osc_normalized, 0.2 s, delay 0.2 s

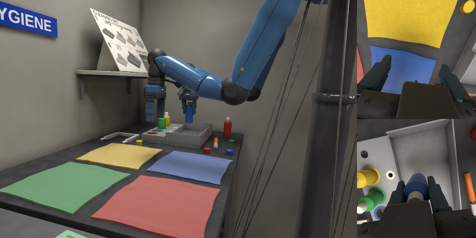R 476 -239 142, -1 -30 -95, -100 0 0, 43. L 513 141 161, 0 0 -100, 0 -100 0, 94. Base. Camera 149 1000 312, 29 -94 -17, -95 -31 4

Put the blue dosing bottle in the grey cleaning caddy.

[0.188, 0.173, -0.028, 0.000, 0.000, 0.000, 0.22, 0.000, 0.000, 0.000, 0.000, 0.000, 0.000, -1.00, 0.000, 0.000, 0.000]
